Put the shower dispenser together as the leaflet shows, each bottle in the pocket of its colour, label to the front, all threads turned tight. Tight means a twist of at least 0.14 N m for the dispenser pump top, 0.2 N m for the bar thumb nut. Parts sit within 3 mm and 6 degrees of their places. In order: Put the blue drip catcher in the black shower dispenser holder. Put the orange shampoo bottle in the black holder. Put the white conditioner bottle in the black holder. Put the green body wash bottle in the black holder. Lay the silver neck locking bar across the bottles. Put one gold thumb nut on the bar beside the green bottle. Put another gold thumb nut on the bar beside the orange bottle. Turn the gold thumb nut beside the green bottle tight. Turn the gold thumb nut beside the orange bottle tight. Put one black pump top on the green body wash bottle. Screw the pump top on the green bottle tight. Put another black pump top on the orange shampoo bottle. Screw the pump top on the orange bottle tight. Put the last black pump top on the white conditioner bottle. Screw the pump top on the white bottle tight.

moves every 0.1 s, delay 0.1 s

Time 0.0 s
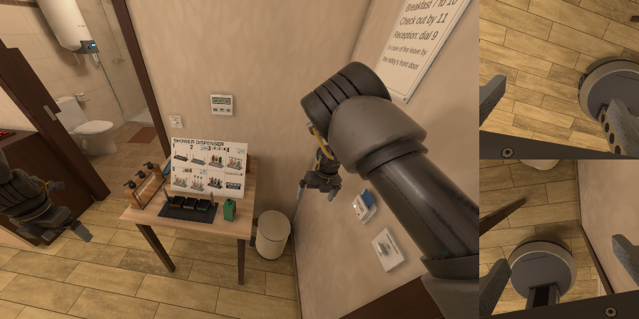C538 R571632357500600500600500495110e538525318 L368625314500600500600500495110e343532264 E503538

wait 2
R500500500
L500500500501498499500
L499501499501497498500
L499501499501496498500e496505492
L499502499502495497500e497505492
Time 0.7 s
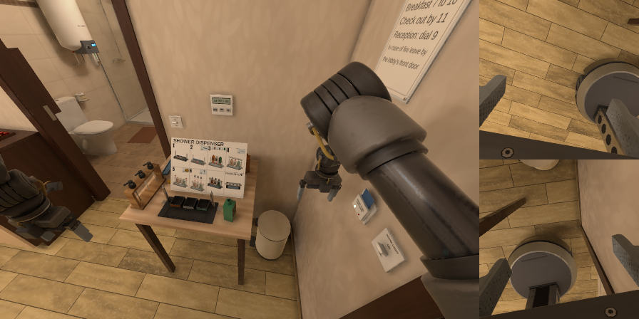C538 R571632357500600500600500495110e538525318 L368625314502600501600498498110e342534262 E503538

L500503499503494497500
L501504499503494496500e495508487
L502505500503493495500e496510489
L503505501503492493500e495513487
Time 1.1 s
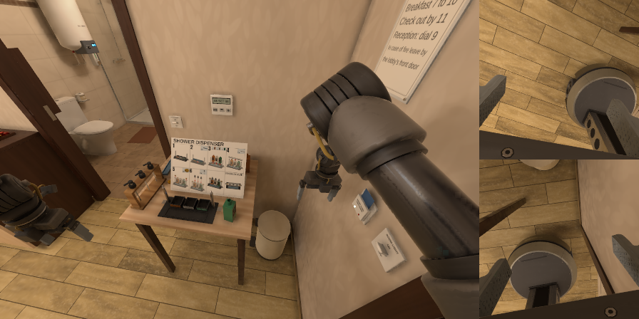C538 R571633357500600500600500495110e538525318 L368626314506600505600494505110e341537258 E503538

L505507502503492492500e494518486
L508508503503492492500e494520487
L511509505504492491500e495524488
L515509508504491490500e497526492
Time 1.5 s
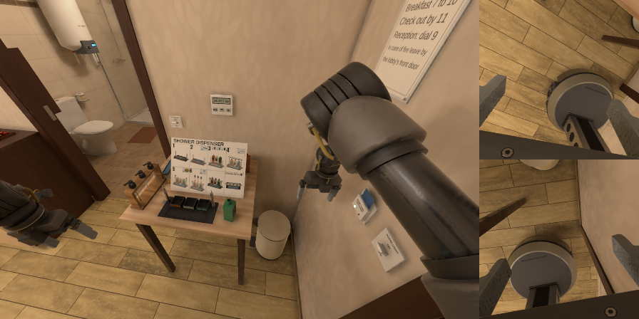C538 R571632357500600500600500495110e538525318 L370629315516598510597483516110e339542253 E503538

L519510511504492489500e497527494
L522511513503493489500e497530498
Re500502500 L527510516504494488500e499532501
L531509518503494488500e501532504
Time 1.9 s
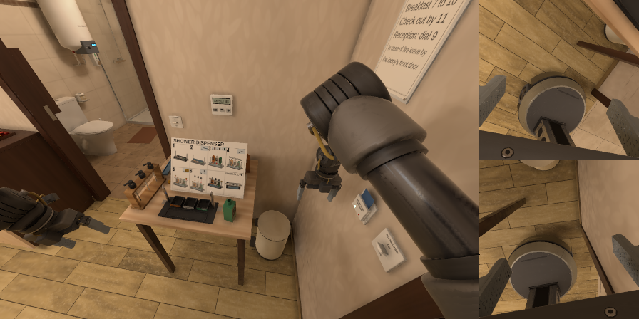C538 R571632357500600500600500495110e538524318 L378632319529594517591468524110e338552251 E503538

L536506521503496487500e503531510
L540506523503498487500e505531516
L543504524502499488500e506527518
L545500525502500489500e508523524
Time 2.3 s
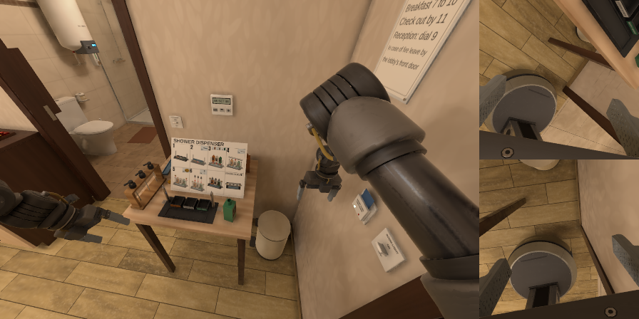C538 R571633357500600500600500495110e538525318 L392636327543587522583452527110e339566254 E503538

L547498524502502490500e510521528
L548497523501504491500e512518531
L547496521501506493500e513512534
L545496519500507495500e515507538
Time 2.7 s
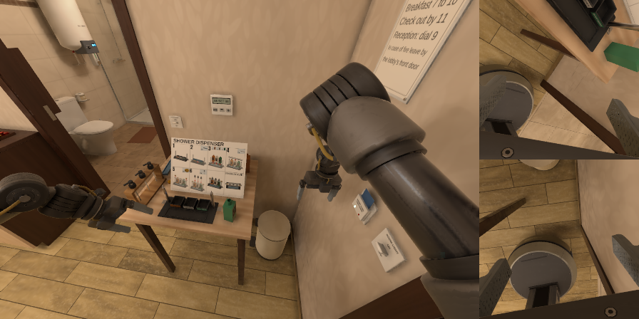C538 R571632357500600500600500495110e538525318 L410635336555581522577441524110e343575265 E503538

L541497515499508497500e515501537
L535498511498509500500e516496537
L528499508498510503500e516490536
L521501505498511506500e516485535
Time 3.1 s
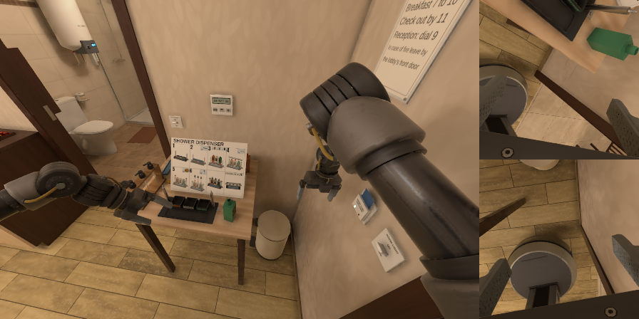C538 R571633357500600500600500495110e538525318 L425635342559579514578439516110e349576279 E503538

L514502504498511508500e516480533
L507502504498510510500e516476531
L501500504498509511500e516473529
L495499504499508512500e514471523
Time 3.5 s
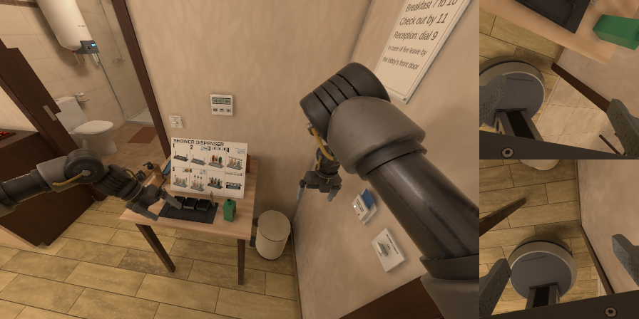C538 R571633357500600500600500495110e538525318 L430635343551586504586449506110e355569293 E503538

L490496505499507513500e514469522
L485495506499506513500e514467519
L482492507499505513500e514466516
L480491508500504513500e513467513
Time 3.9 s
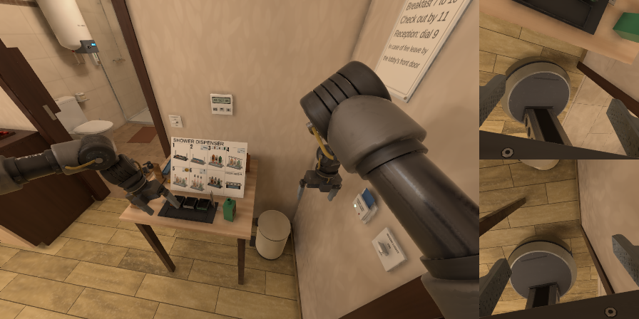C538 R571633357500600500600500495110e538525318 L426634346536593498593464498110e360557301 E503538

L477490508501503513500e513471510
L476487508501502513500e511470507
L475487507501501512500e511470505
L475486507501501511500e511472504
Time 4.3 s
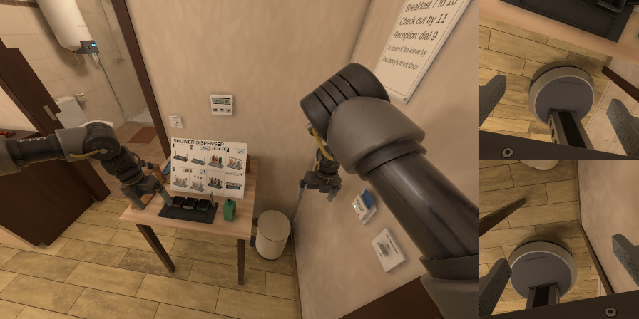C538 R571633357500600500600500495110e538525318 L416629349518598498598482494110e366542305 E503538

L476485507501500510500e509475502
L479486506501500509500e508477501
L481487504501499508500e508480501
L484489503500499507500e506484500
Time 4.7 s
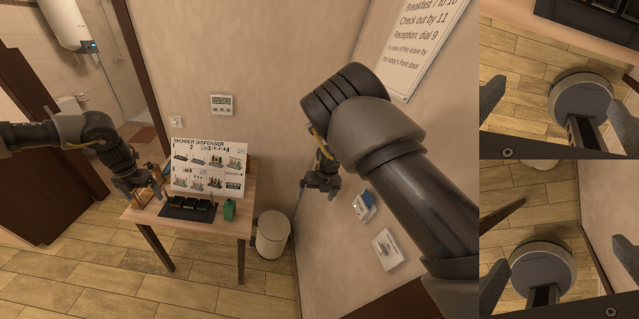C538 R571632357500600500600500495110e538525318 L407624352506600500600494494110e369533306 E503538

L486490503500499505500e505488500
L490493502500500504500e504490500
L494496501
L497498500
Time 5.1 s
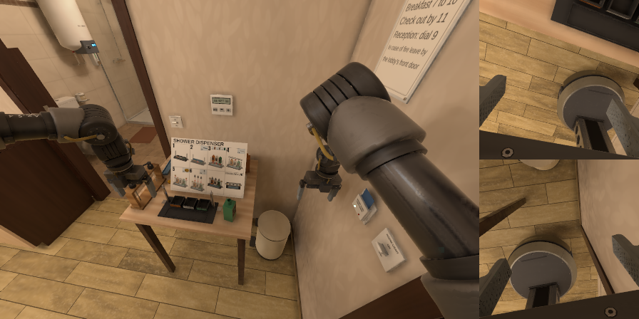C538 R571632357500600500600500495110e538525318 L403621352500600500600500495110e370529305 E503538

hold
hold
hold
R500492502 L501500500
R501482506e495496497
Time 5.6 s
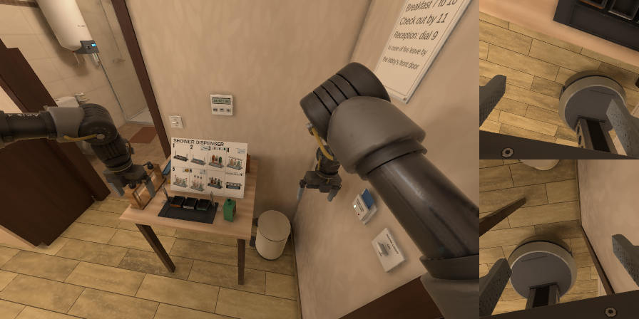C538 R571632357500600500600500495110e538524318 L402621352500600500600500495110e370529305 E503538

R501466512e493495496
R501455515
R501448518
R501449517
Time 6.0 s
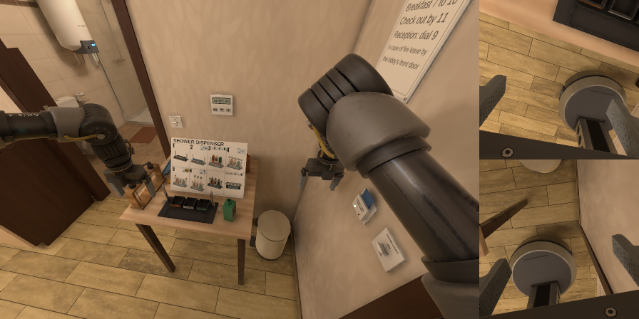C538 R571616362500600500600500495110e538519316 L403621353500600500600500495110e371529305 E503538

R502459514e509486496
R501472510
R500487505
hold
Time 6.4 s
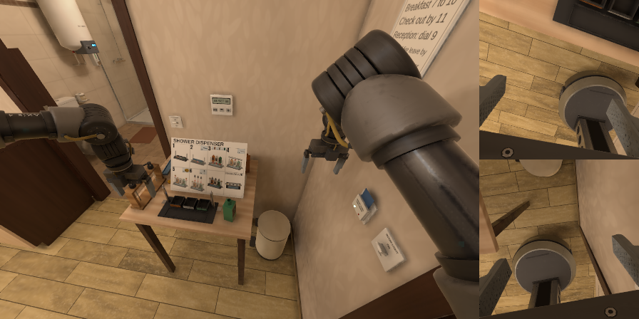C538 R571604367500600500600500495110e540516315 L403620353500600500600500495110e370529306 E503538

hold
hold
hold
B500500503
B500500510
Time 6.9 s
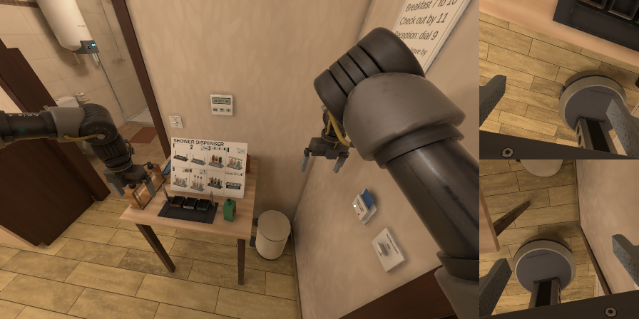C538 R571604367500600500600500495110e540515315 L403620353500600500600500495110e370529306 E503538

B500500522
L498500499 B500500534
R497499500 B500500545
L497500499 B500500554
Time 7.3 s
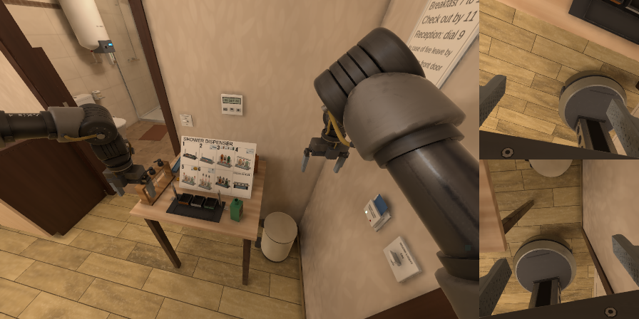C538 R571604367500600500600500495110e542515314 L402620352500600499600500495110e371529307 E503538

R498499500 L498500499 B500500563
B500500569
B500500575
R499499499 L500500499501499500500 B500500579
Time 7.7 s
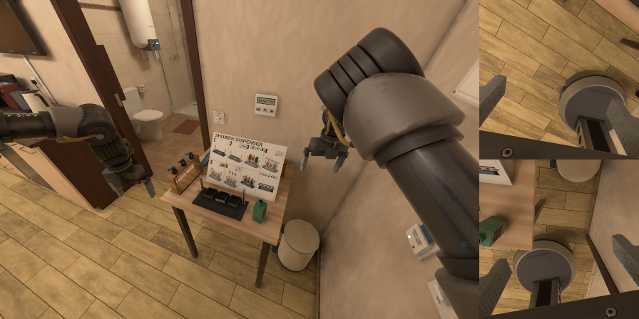C538 R571604367500600500600500495110e540515314 L402620352500600499600500495110e370529305 E503538

L499500499 B500500581
B500500581
B500500580
R501500500 B500500576
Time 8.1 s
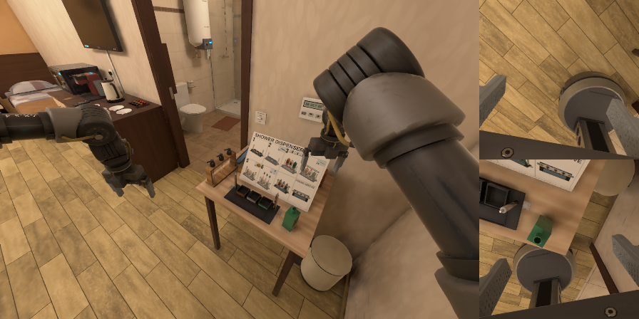C538 R571604367500600500600500495110e544515313 L402621352500600500600500496110e373529308 E503538

R501500500 B500500570
B500500563
L502499500 B500500555
R502500499 B500500546
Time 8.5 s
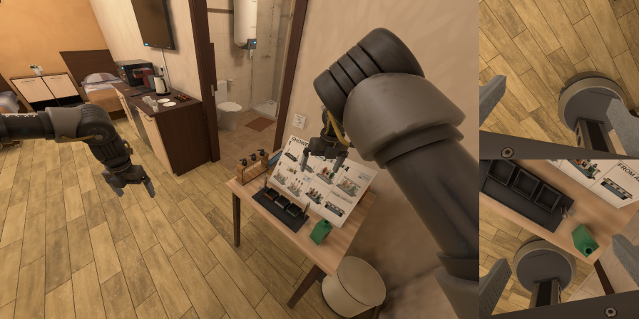C538 R571604367500600500600500495110e541515315 L402621352500600500600500496110e370529305 E503538

B500500535
B500500524
R502500500 L502499501 B500500513
R503500499 L503499501500501501500 B502500504
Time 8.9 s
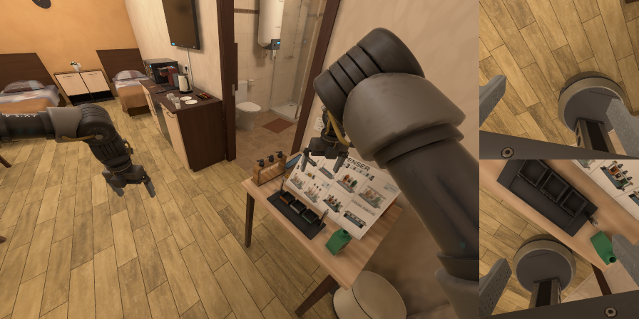C538 R571604367500600500600500495110e541515314 L402621352500600500600500496110e371529306 E503538

B509500501
B518500501
R500502503 B528500502
L499503504 B537500503
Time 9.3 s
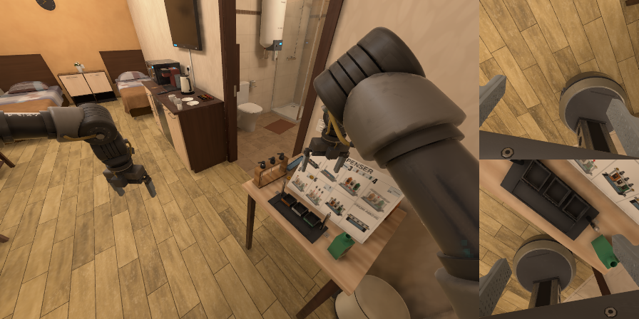C538 R571603367500600500600500495110e540515315 L402620353500600501600500495110e370529305 E503538

B544500504
B552500506
B557500506
B563501507
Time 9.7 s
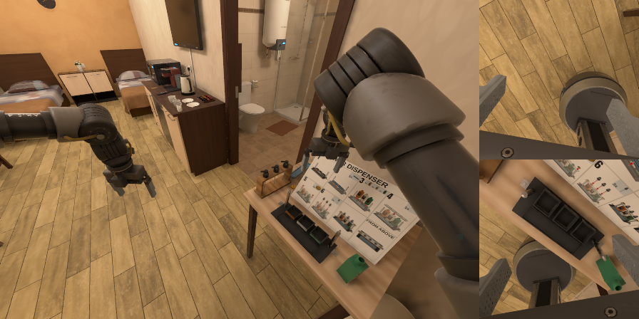C538 R571604367500600500600500495110e541515312 L402620353500600501600500495110e370529303 E503538

B566501507
B569501507
B570500505
B570500506
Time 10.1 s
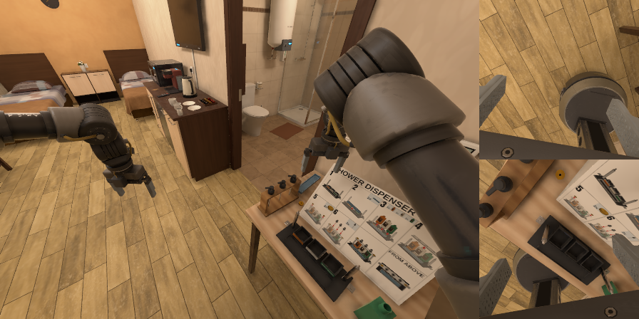C538 R571604367500600500600500495110e541515311 L403621353500600500600500495110e371529302 E503538

B568500507
B565501508
B561501507
B555500505
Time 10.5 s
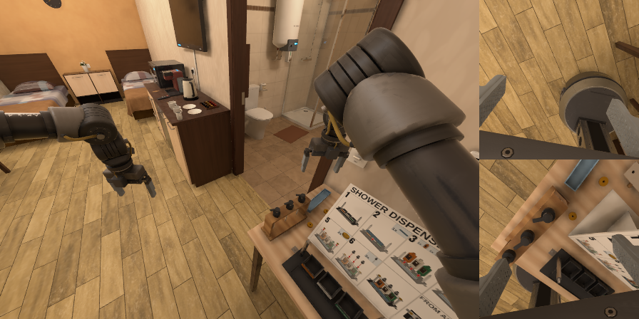C538 R571604366500600500600500495110e540515314 L402621352500600500600500495110e370529305 E503538

B549500503
L501498498500500500500 B541500504
L501498498 B533500504
B524500502
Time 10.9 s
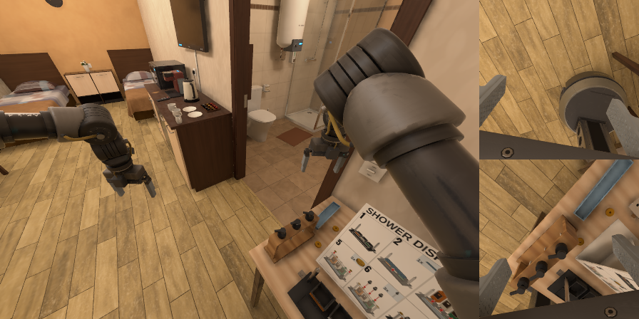C538 R571604366500600499600500495110e540515312 L402621352500600500600500495110e370528303 E503538

B515500502
B506500500
B501500493
B499500480
